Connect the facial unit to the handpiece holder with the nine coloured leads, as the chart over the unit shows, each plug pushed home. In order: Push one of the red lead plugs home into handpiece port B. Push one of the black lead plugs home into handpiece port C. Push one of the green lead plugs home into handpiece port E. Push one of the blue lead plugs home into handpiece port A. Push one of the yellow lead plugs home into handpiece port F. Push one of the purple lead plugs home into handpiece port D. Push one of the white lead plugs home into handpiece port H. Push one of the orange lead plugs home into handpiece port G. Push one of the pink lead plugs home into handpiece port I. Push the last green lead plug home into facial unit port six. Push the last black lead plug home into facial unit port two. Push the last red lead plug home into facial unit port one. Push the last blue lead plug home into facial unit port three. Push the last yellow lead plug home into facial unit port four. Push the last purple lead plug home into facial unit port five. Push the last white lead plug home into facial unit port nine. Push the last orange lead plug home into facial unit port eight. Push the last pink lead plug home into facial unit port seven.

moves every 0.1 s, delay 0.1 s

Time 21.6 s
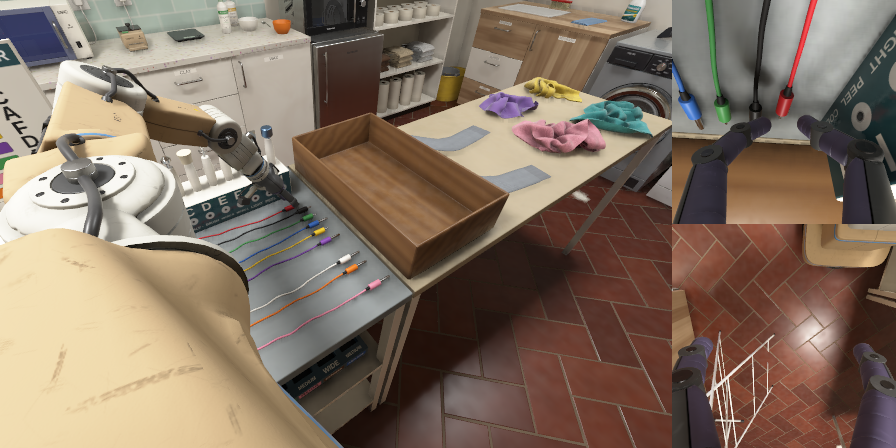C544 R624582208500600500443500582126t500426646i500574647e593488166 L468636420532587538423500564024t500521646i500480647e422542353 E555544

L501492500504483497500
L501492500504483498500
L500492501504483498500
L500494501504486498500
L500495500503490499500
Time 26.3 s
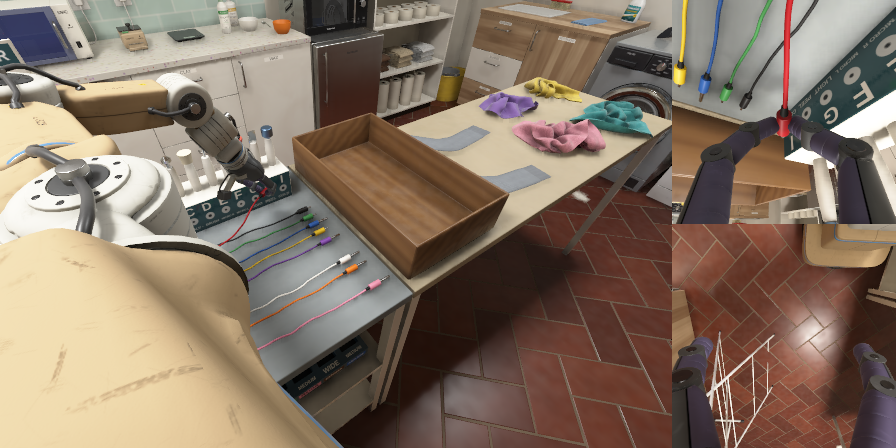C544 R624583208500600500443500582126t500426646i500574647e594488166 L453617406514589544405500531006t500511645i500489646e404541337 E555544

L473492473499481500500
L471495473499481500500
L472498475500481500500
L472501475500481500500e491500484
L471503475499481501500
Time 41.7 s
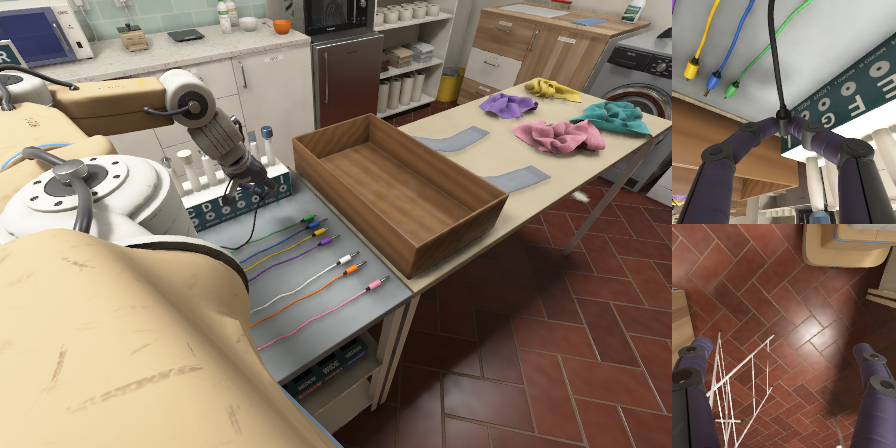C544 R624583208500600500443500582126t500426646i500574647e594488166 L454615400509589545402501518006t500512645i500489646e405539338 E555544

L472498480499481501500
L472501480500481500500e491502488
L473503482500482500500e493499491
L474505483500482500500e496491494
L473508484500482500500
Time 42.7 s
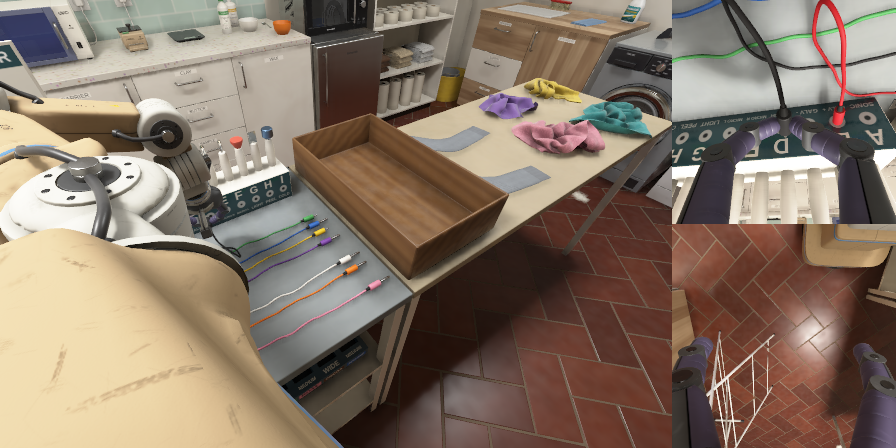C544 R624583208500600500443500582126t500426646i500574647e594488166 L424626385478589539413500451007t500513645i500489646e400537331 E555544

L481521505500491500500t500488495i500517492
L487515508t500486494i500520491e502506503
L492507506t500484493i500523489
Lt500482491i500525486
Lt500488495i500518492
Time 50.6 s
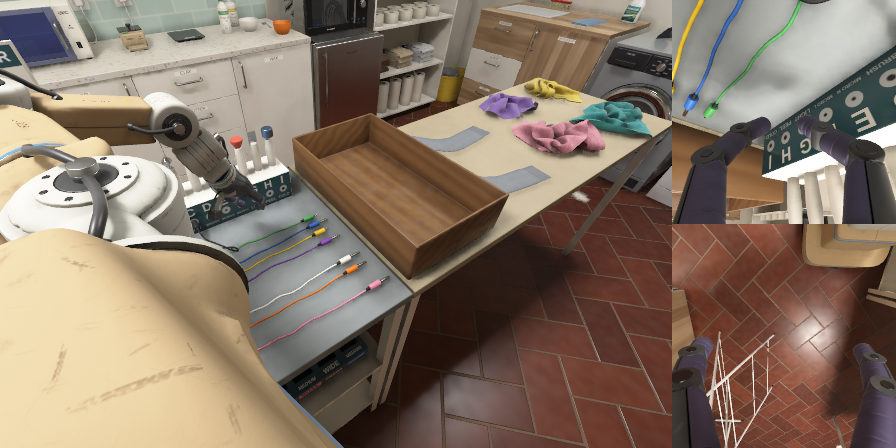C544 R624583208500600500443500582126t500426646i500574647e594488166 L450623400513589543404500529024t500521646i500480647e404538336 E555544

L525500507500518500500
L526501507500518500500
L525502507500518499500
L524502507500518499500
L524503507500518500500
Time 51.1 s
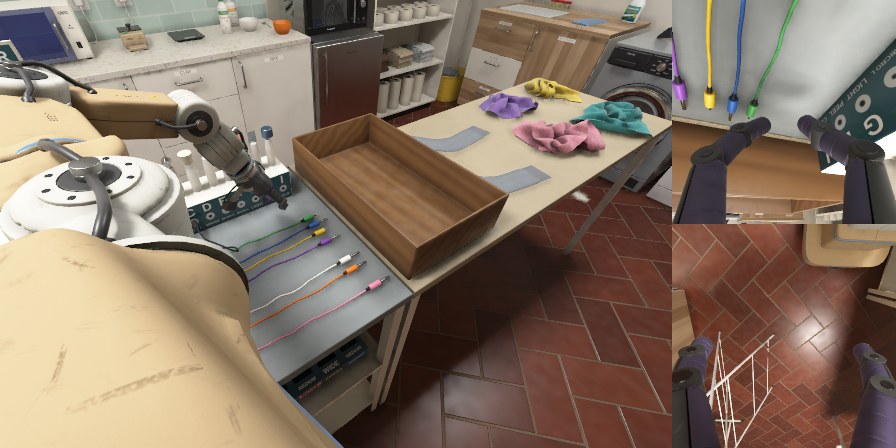C544 R624583208500600500443500582126t500426646i500574647e594488166 L465625405527589536420501560024t500521646i500480647e410539344 E555544

L525504507501518500500
L524506507501518500500
L523508507500517500500
L517511505500512500500
L511511503500507500500
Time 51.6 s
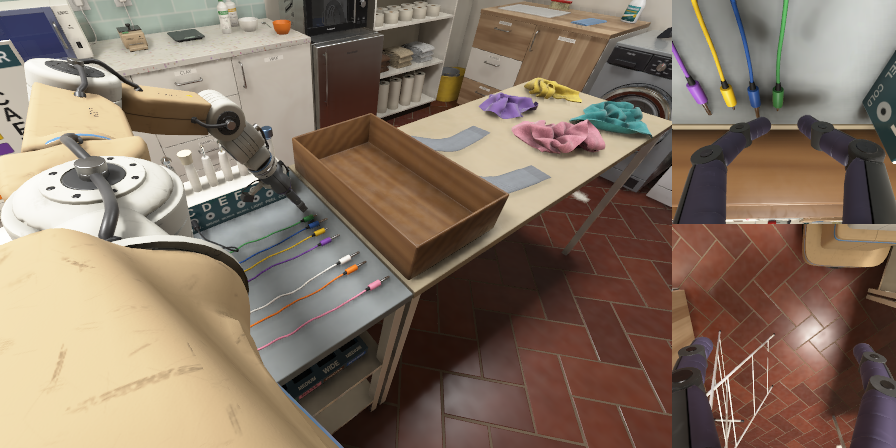C544 R624583208500600500443500582126t500426646i500574647e594488166 L477630409537589526442500582024t500521646i500480647e420541352 E555544

L505506501500503500500
hold
hold
hold
L502508499501501499500i500501500
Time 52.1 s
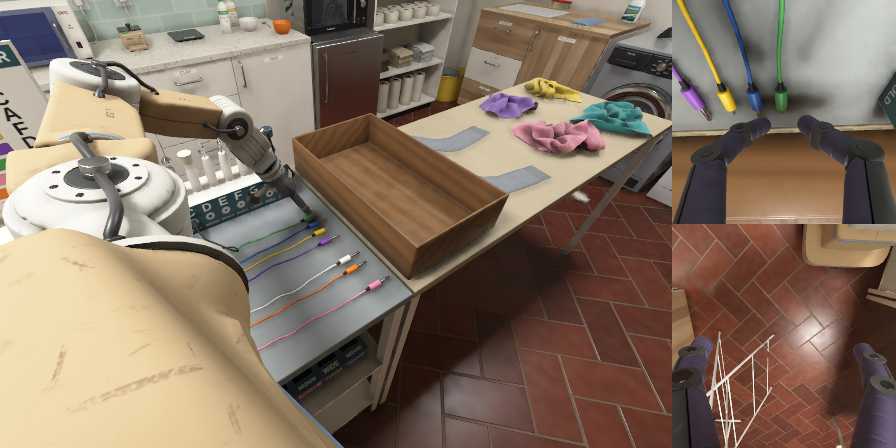C544 R624583208500600500443500582126t500426646i500574647e594488166 L479632409538589525445500583024t500521646i500480647e423541353 E555544

L504517500501502499500t500496499i500506498
L503518500t500500501i500501500
L501515499t500496499i500506498
L499511498t500500501i500498501
L499507498
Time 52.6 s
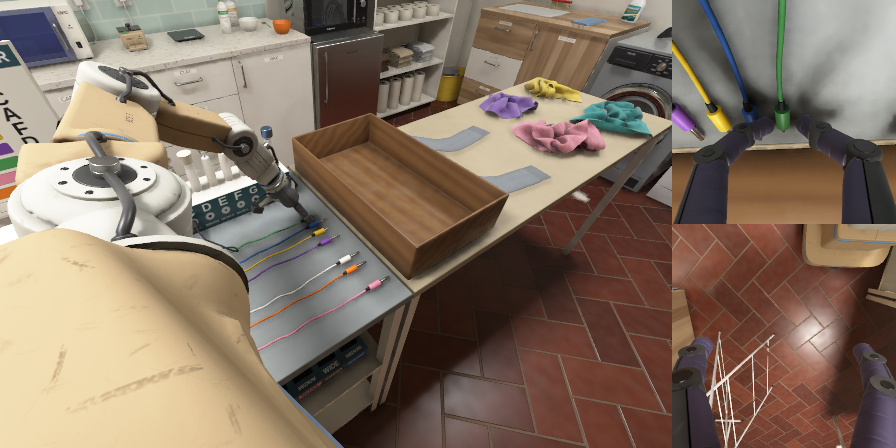C544 R624583208500600500443500582126t500426646i500574647e594488166 L480641409539589524446500584017t500518646i500484645e427544356 E555544

L500503499
Lt500501500
L500501498t500502500i500497501
hold
Li500497501
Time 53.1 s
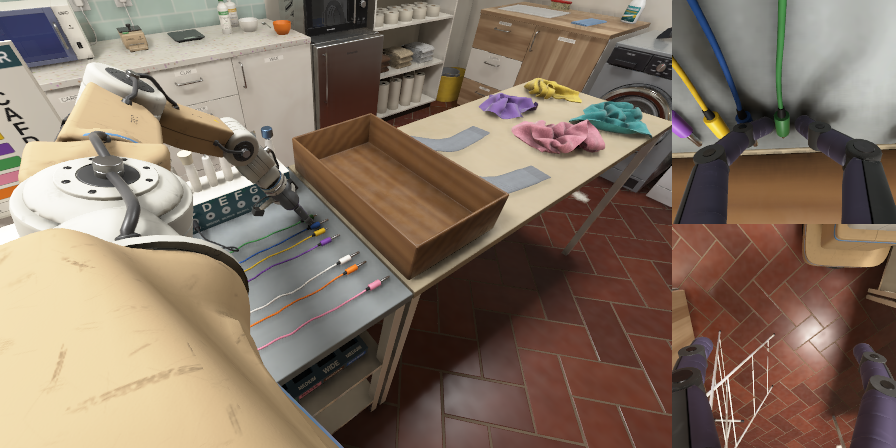C544 R624583208500600500443500582126t500426646i500574647e594488166 L480642410539589525446500584019t500518645i500483646e427544356 E555544

Lt500497501i500503501
hold
Lt500496500i500504500
Lt500494500i500506500
hold
Lt500495500i500502500
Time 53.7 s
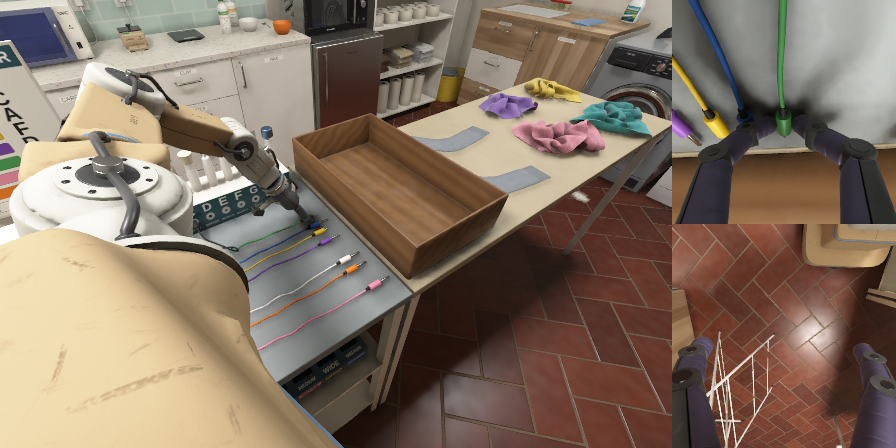C544 R624583208500600500443500582126t500426646i500574647e594488166 L480642410539589525446500584011t500514646i500487647e427544356 E555544

Lt500493497i500511495
Lt500485492i500523488
L499500498t500479489i500531482
L499494498499498501500
L499487497500495501500
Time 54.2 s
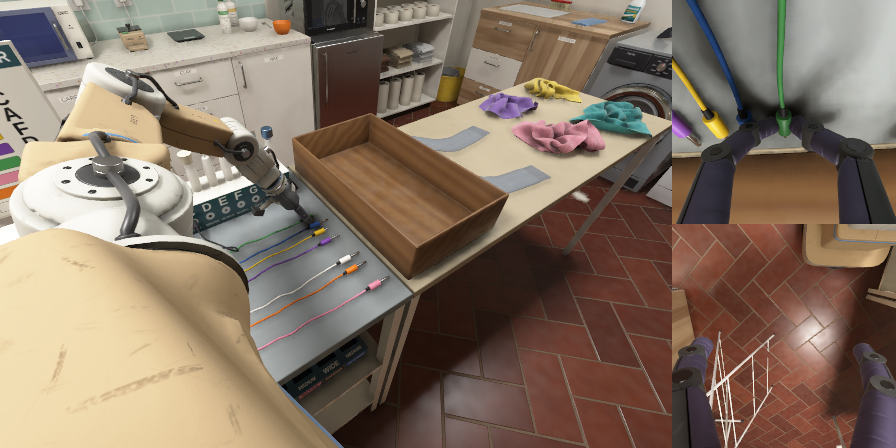C544 R624583208500600500443500582126t500426646i500574647e594488166 L480642410538589525446500584007t500512645i500489646e427544356 E555544

L498479496500489500500t500486493i500522489
L497475495500484499500t500492497i500513495
L494475495500482500500
L491477493500482500500t500489495i500517492
L489480492500482500500t500487494i500520490
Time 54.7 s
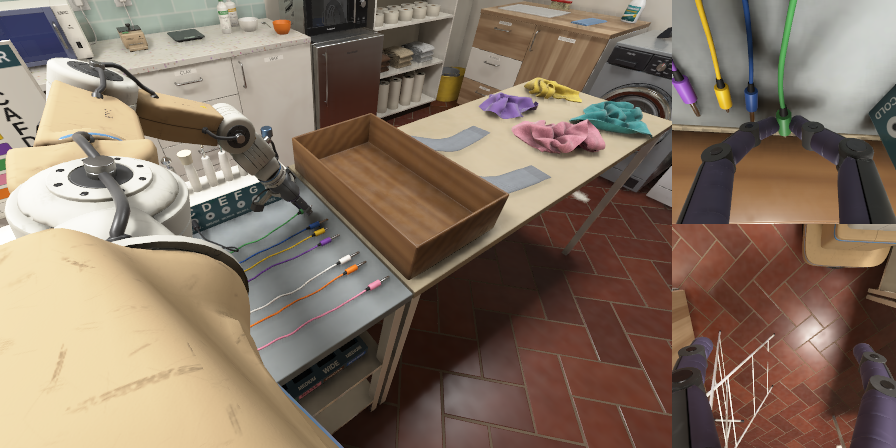C544 R624583208500600500443500582126t500426646i500574647e594488166 L478631408531589534426500567008t500513646i500489646e419540351 E555544

L486482491500482500500t500485492i500523488
L484484490500481500500t500483492i500525487e489500491
L482486489500481500500t500481490i500528484e491501491
L481489489500482500500t500480490i500529483e491501493
L481492489500482501500
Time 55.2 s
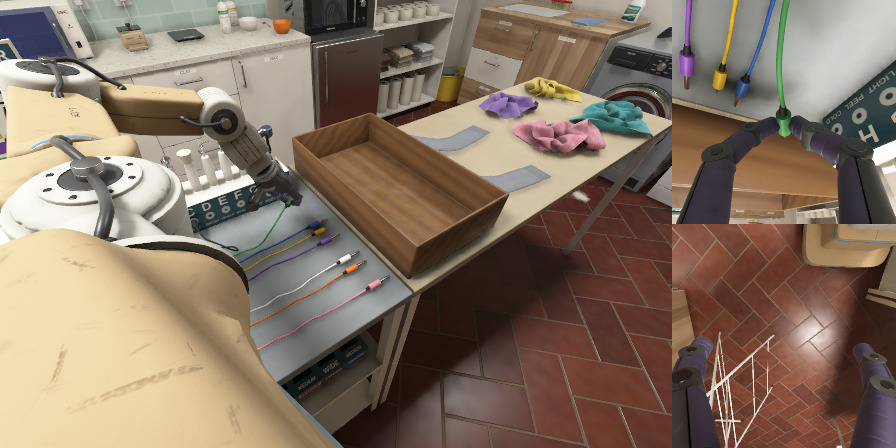C544 R624583208500600500443500582126t500426646i500574647e593488166 L469622404518589543407500538006t500512645i500489646e413539346 E555544

L479494489499482501500
L479495489499482500500
L479497490500481500500
L479499491500481501500t500483492i500527486
L479501491500482501500t500484492i500525487
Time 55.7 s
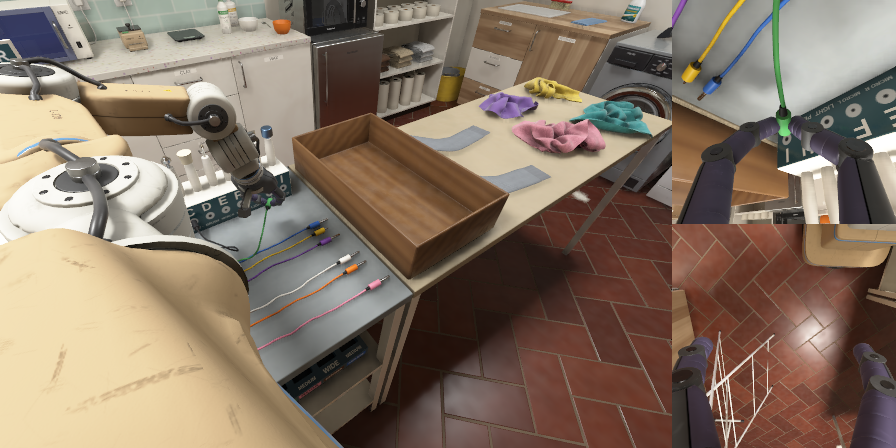C544 R624583208500600500443500582126t500426646i500574647e594488166 L457621399502589546400500503006t500512645i500489646e411538344 E555544

L479502492500482500500t500486493i500522489
L478504493500481500500t500492497i500513495
L479507495500482500500
L480509497500482500500i500514494
L480510499500481500500
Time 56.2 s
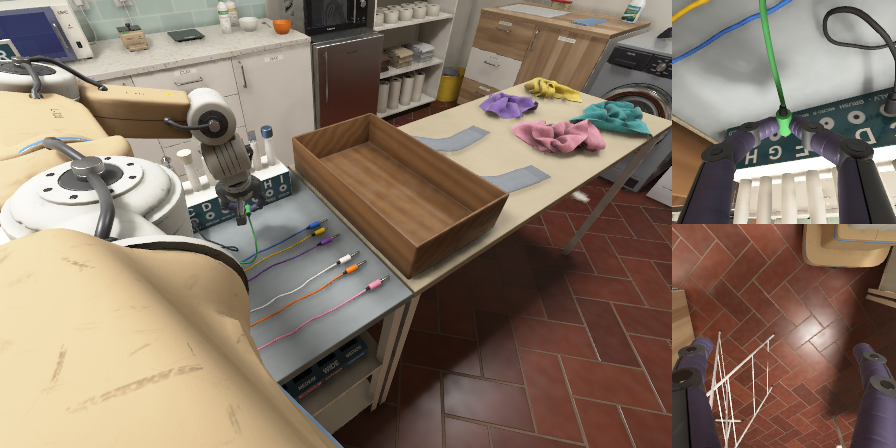C544 R624583208500600500443500582126t500426646i500574647e594488166 L445624396486589543405500468008t500512646i500489646e411538345 E555544

L482512501500482501500
L483513504500483501500
L485513509500489500500t500490496i500515493
L487512511
L492506507t500488494i500518491
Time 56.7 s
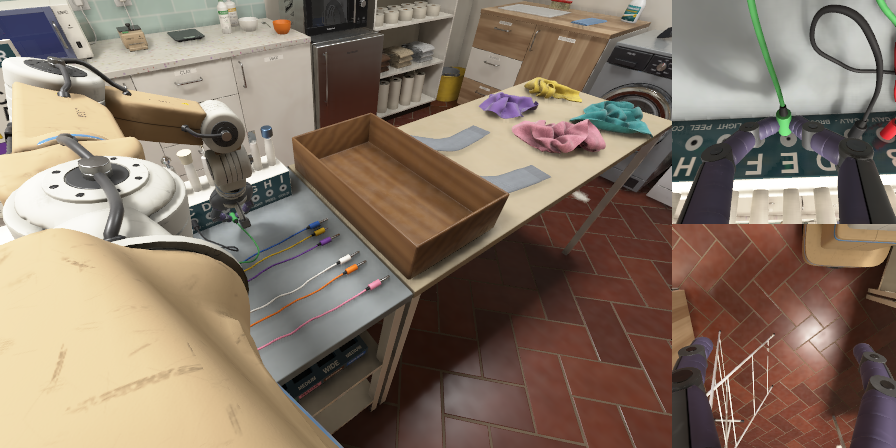C544 R624583208500600500443500582126t500426646i500574647e593488166 L435632399474589537417500444008t500512646i500489646e415539348 E555544

Lt500486493i500521489
Lt500487494i500519491
L500498498t500492496i500514494
hold
L499499499t500489496i500517493
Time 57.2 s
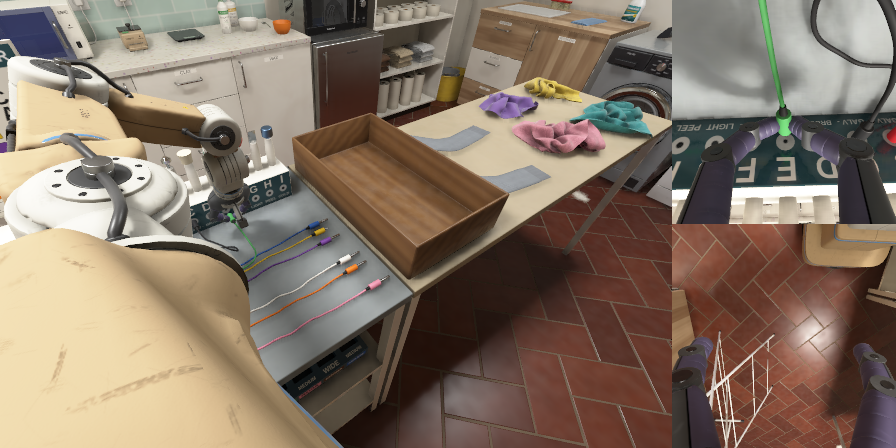C544 R624583208500600500443500582126t500426646i500574647e594488166 L434633400474589538417500444007t500513645i500489646e415539348 E555544

L497499502t500487494i500519491
L496498505501501500500
L496498505t500486494
L497498503500501500500t500487494
L497498503
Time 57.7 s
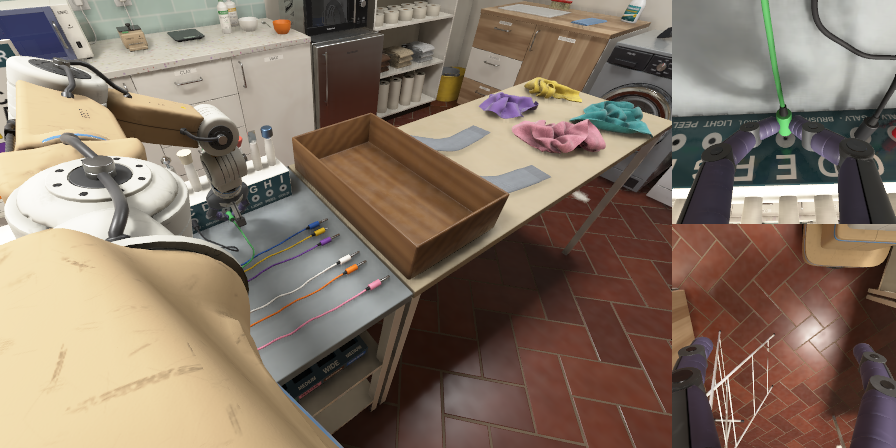C544 R624583208500600500443500582126t500426646i500574647e594488166 L433633402475589538417500445007t500512645i500489646e415539348 E555544

L497498503
L497498503
L497498503
L496499503t500484493i500524488
L496499504t500481491i500528485
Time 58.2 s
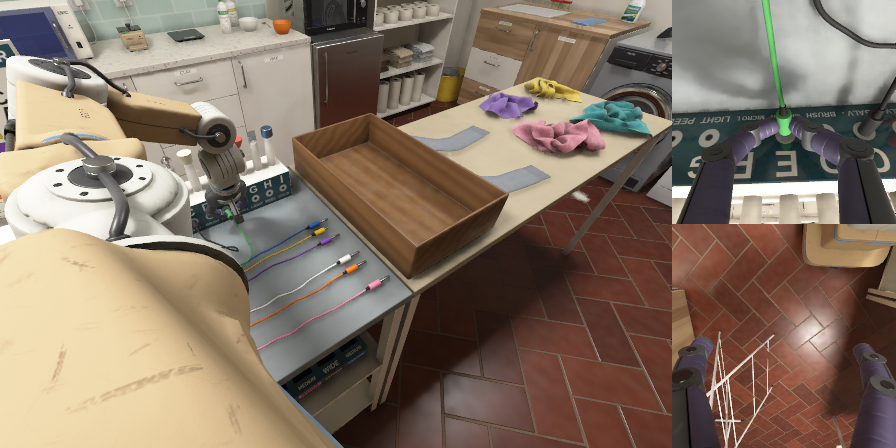C544 R624583208500600500443500582126t500426646i500574647e593488166 L432633404475589538416500445007t500512645i500489646e415539349 E555544

Lt500478489i500532481
Lt500476487i500535478
Lt500474485i500538474
Lt500473484i500539472
Lt500480490i500530483
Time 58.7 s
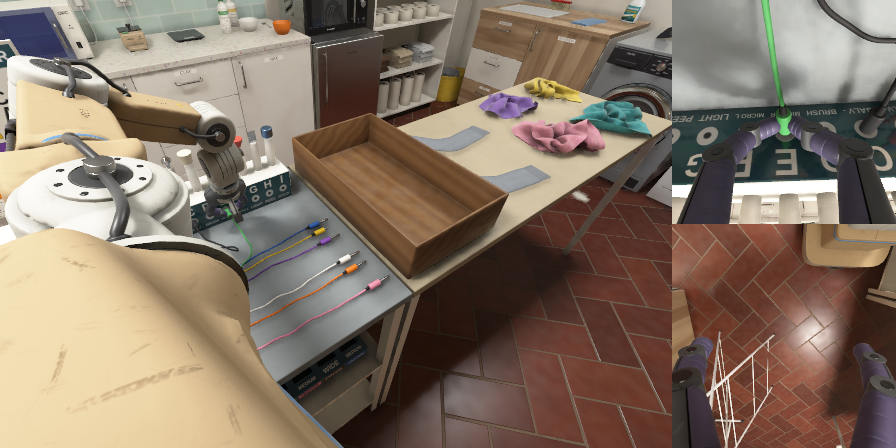C544 R624583208500600500443500582126t500426646i500574647e593488166 L431633405475589538416500445005t500511645i500490646e415539349 E555544

L498499500t500494498i500509497
L499499500t500502500i500498500
Lt500503500i500497500
L499499499t500505500i500494500
L500501497500499500500t500506500i500493500
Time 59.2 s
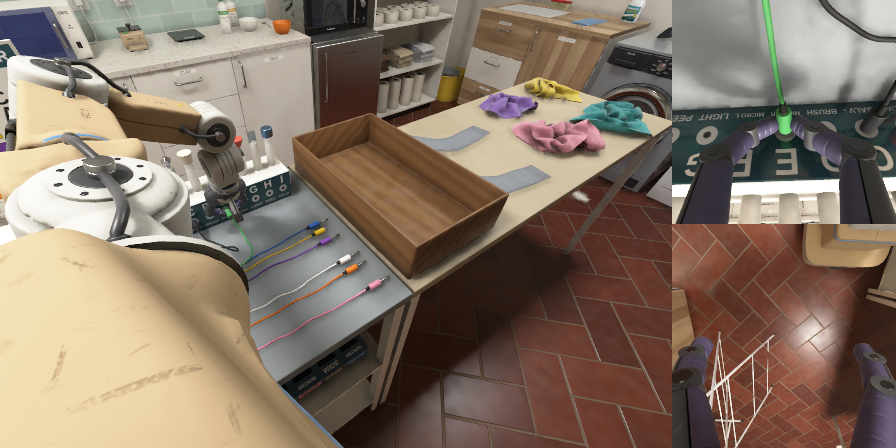C544 R624583208500600500443500582126t500426646i500574647e594488166 L431633405475589538416500445013t500515645i500486646e415539348 E555544

L500502497500498500500
Li500497500
hold
hold
Lt500496500i500504500
hold
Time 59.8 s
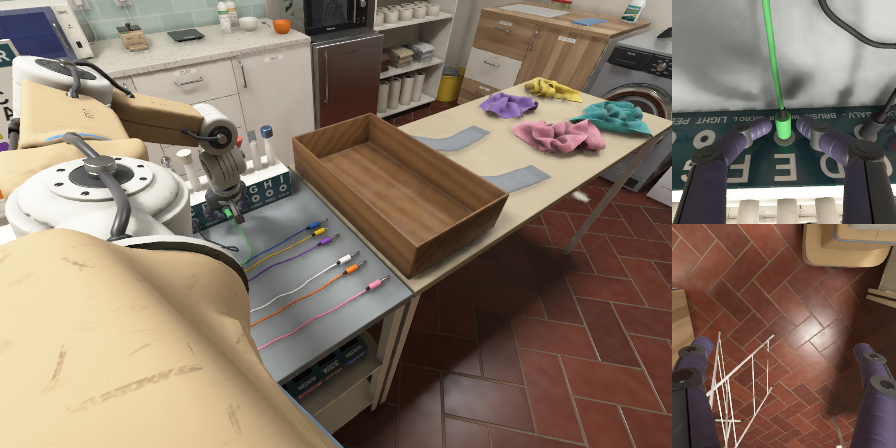C544 R624583208500600500443500582126t500426646i500574647e594488166 L431634404474589538417500444021t500519645i500482646e416539349 E555544

Li500504500
Lt500496500i500504500
Li500504500
Lt500496500i500504500
Lt500495498i500509497
Lt500485493i500524488
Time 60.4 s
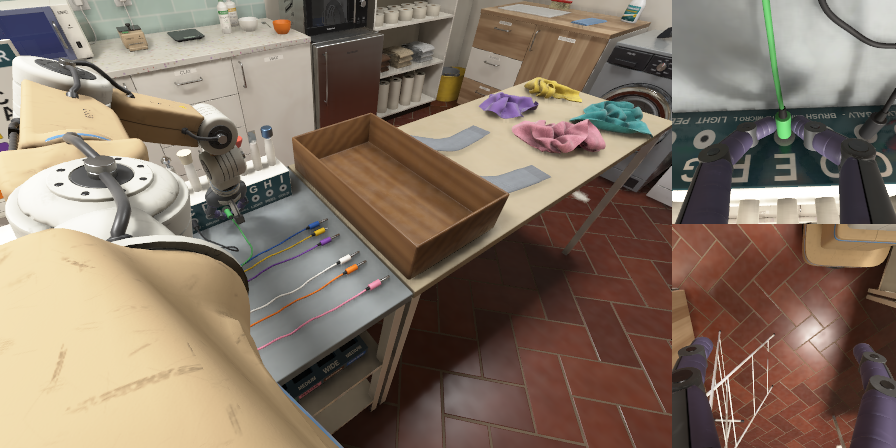C544 R624583208500600500443500582126t500426646i500574647e594488166 L431634404474589538417500444011t500514646i500486647e416539349 E555544

Lt500476486i500536477
L500498499497500498500t500477487i500534478
L499497499495500496500t500477488i500534480
L498497502i500534479
L496498504t500477488i500535479
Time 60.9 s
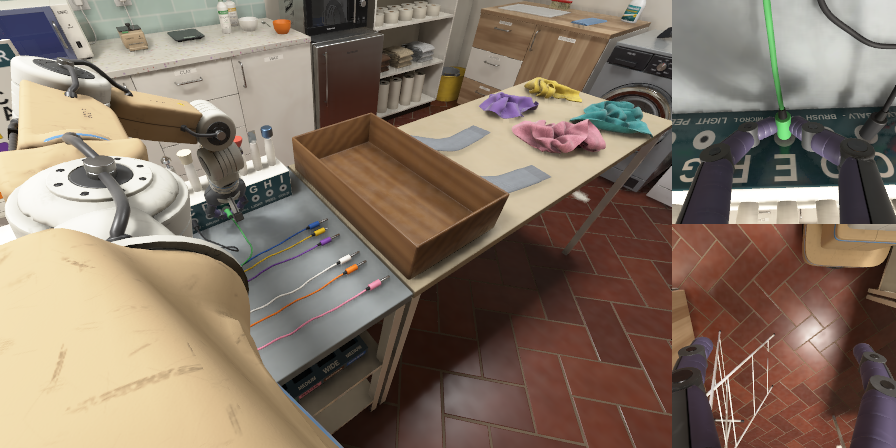C544 R624583208500600500443500582126t500426646i500574647e594488166 L431634405477591533417500444008t500512645i500488646e416539349 E555544

L494499507
L493499508
L494499507
hold
L498499501
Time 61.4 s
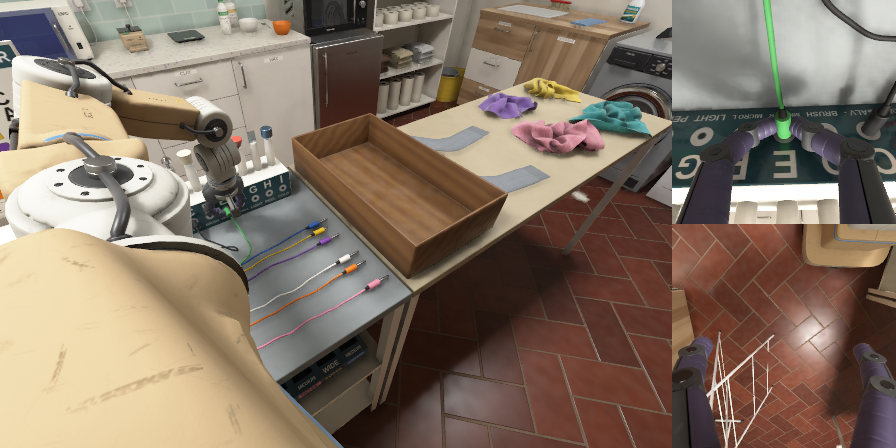C544 R624583208500600500443500582126t500426646i500574647e593488166 L430634407478592533417500444007t500512645i500488646e416539350 E555544

L500498499
L500498498
L501498497
hold
hold
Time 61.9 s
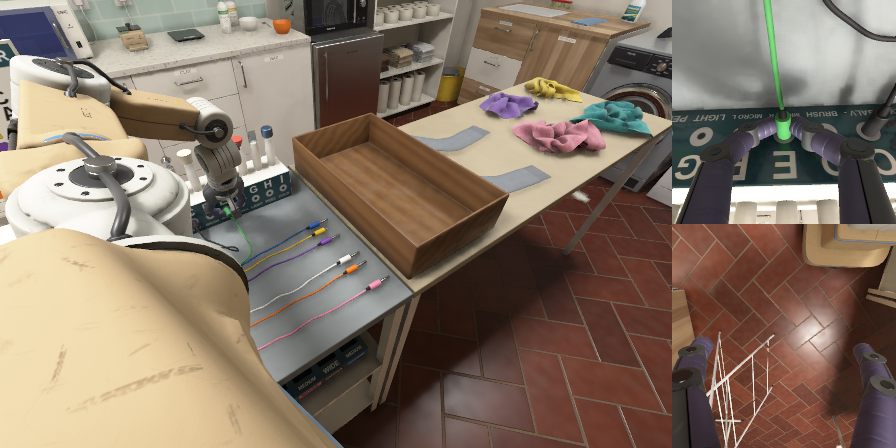C544 R624583208500600500443500582126t500426646i500574647e594488166 L430634406477591534417500444007t500512645i500488646e416539349 E555544

Lt500479489i500533481
Lt500489496i500517493
L500498498t500501500i500500501
Lt500502500i500498500
Lt500503499i500497499
L500498499i500498499
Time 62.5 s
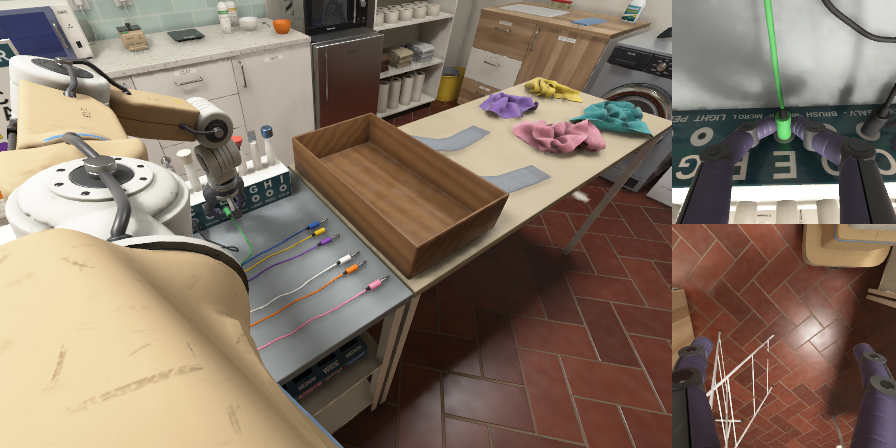C544 R624583208500600500443500582126t500426646i500574647e594488166 L430634406477591534417500444013t500514645i500486647e416539349 E555544

Lt500501500
L500496499t500503500i500496500
L501487498500501500500t500504501e495501496
L503478497500503500500t500504501i500496500e492501493
L507477495501509500500t500503501
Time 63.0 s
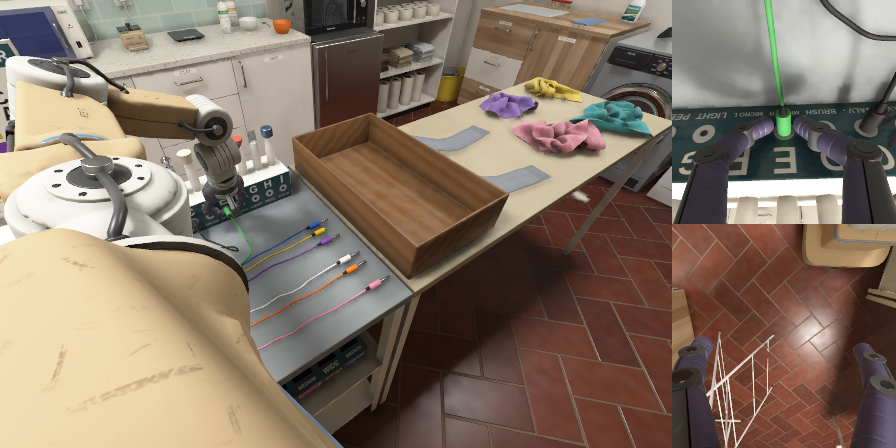C544 R624583208500600500443500582126t500426646i500574647e594488166 L431630405478591534416500445021t500518645i500482646e414539347 E555544

L511481494501514501500
L515486494500517501500i500499501
L518490494500518500500
L520493495501518500500
L521494496501518500500
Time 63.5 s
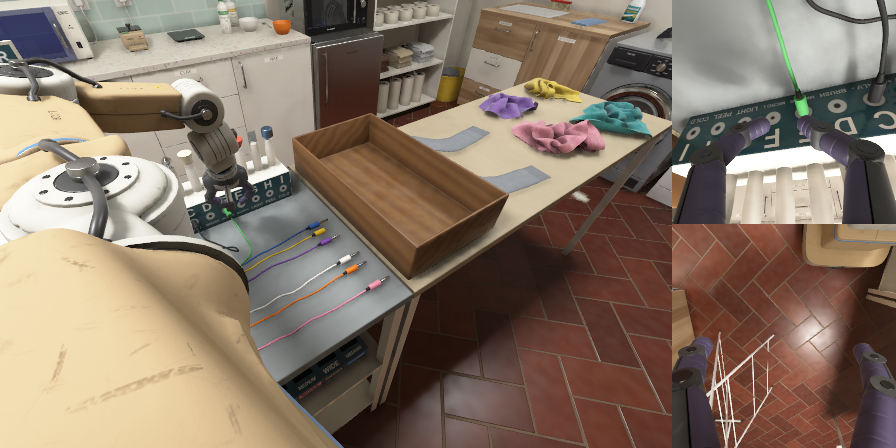C544 R624583208500600500443500582126t500426646i500574647e594488166 L439623403488591540404500471025t500521646i500479647e409538343 E555544

L521496496500518500500
L521497496500518500500
L521498497501518499500
L522498498501518499500
L521499498501518500500
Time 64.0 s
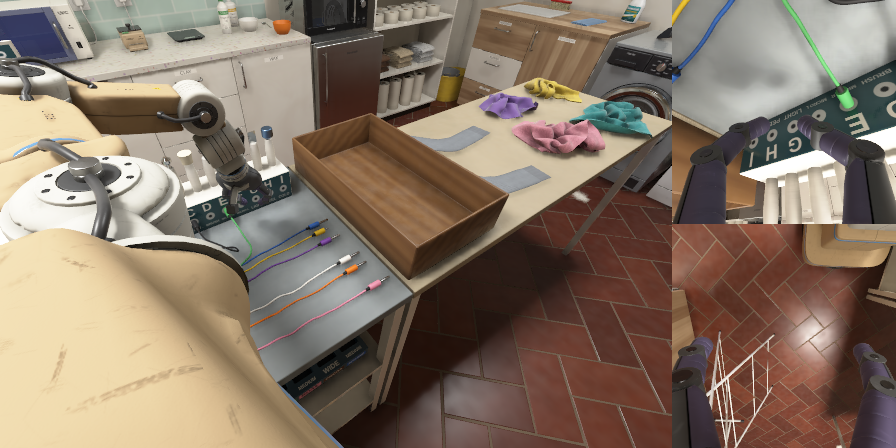C544 R624583208500600500443500582126t500426646i500574647e594488166 L451622402502590543400500505025t500521646i500479647e409538343 E555544

L521500498501518500500
L521500498500518499500
L521500498500517499500e503503503
L520501499501517499500e503504504
L520501499501518499500e504502505
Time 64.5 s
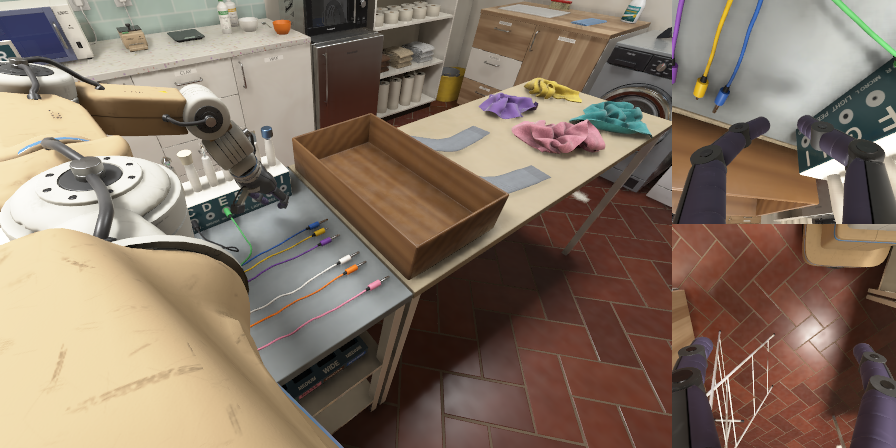C544 R624583208500600500443500582126t500426646i500574647e594488166 L464623402517590540408500538025t500521646i500479647e411539344 E555544

L521502499501518500500e507502507
L521503500501518500500
L520504500500518499500
L520504500500518499500
L520506500501518499500
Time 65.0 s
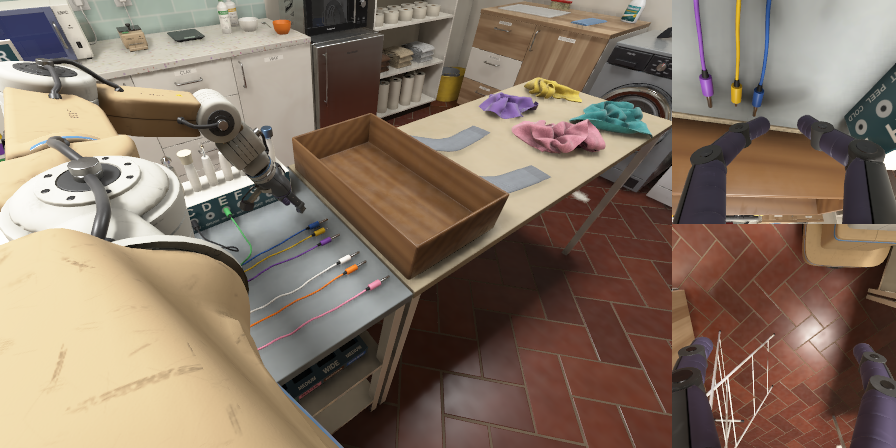C544 R624583208500600500443500582126t500426646i500574647e594488166 L475626402530590533426500567025t500521646i500479647e416539349 E555544

L518509500501517499500
L513511500500512499500
L508510499500507500500
L503505498501504500500
hold
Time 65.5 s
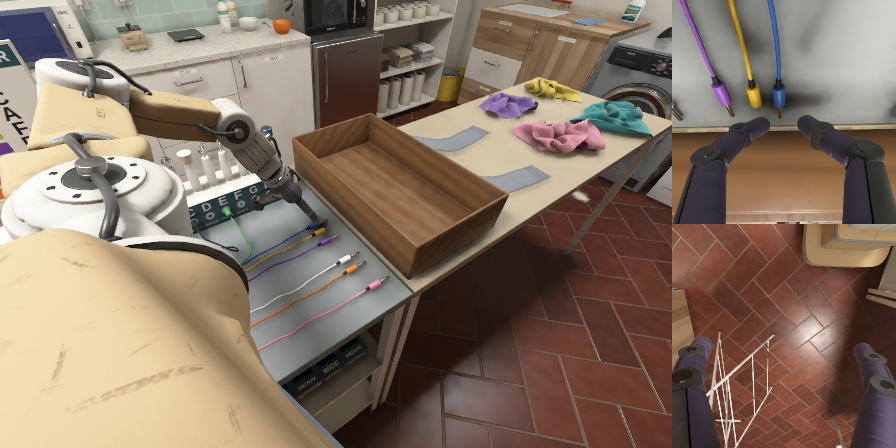C544 R624583208500600500443500582126t500426646i500574647e593488166 L483632402538589525444500583025t500521646i500479647e421541352 E555544

hold
hold
L502509500i500502499
L504519500t500496499i500507498
L502519500t500501500i500501499
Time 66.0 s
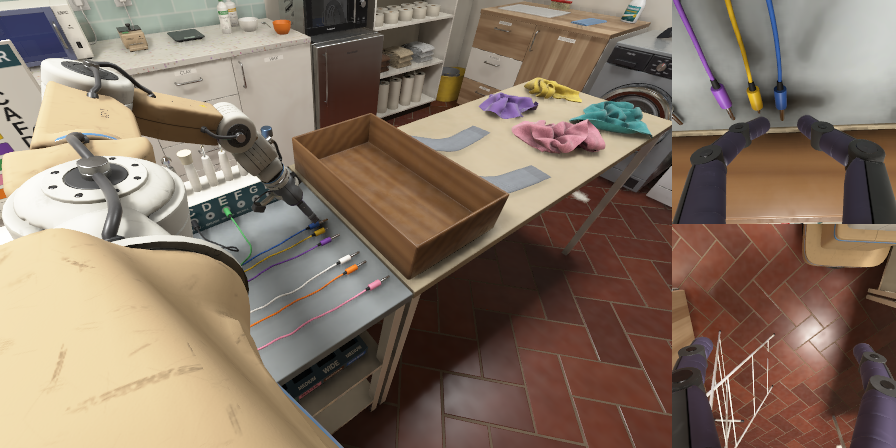C544 R624583208500600500443500582126t500426646i500574647e594488166 L484635403538589525445500583024t500520646i500480646e423542354 E555544

L500515499500500500500t500496499i500506498
L500510498t500501501i500498501
L499507498t500497499i500504499
L500503499t500501501i500497502
hold
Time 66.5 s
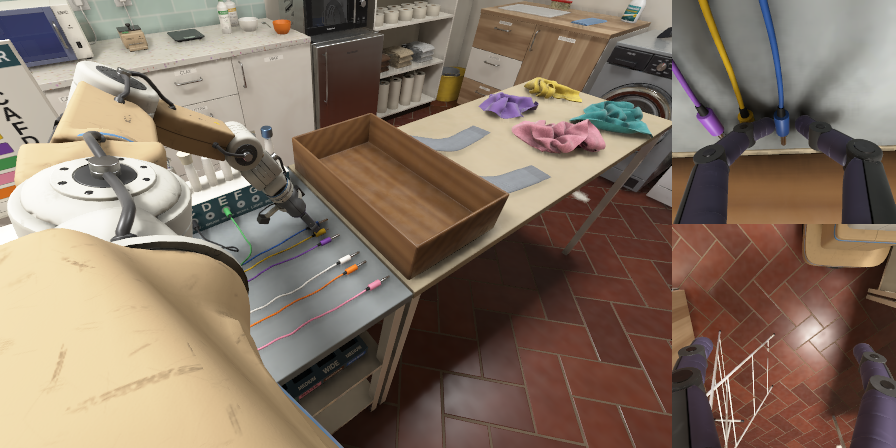C544 R624583208500600500443500582126t500426646i500574647e594488166 L484642403538589525445500583017t500518645i500485645e426543355 E555544

Li500495502
L500501498t500502501
Li500495501
hold
Li500495501
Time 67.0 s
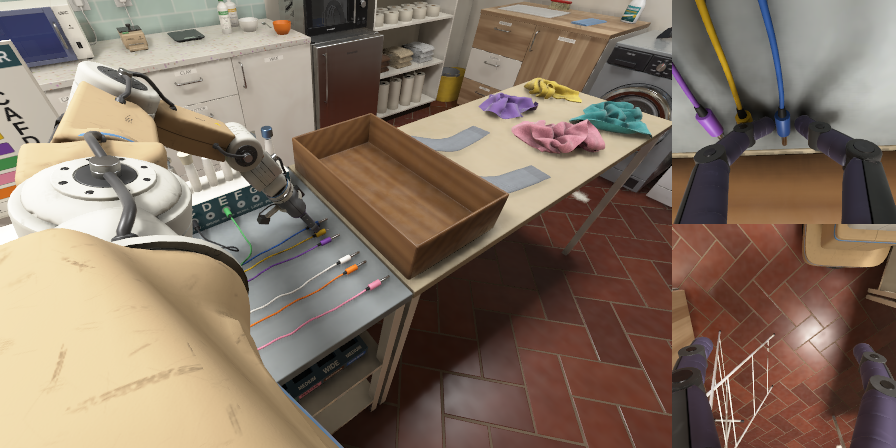C544 R624583208500600500443500582126t500426646i500574647e594488166 L484642403538589526444500583019t500518646i500483646e426543356 E555544

Lt500502501
hold
Li500496502
Lt500503502i500496502
Lt500497501i500503501
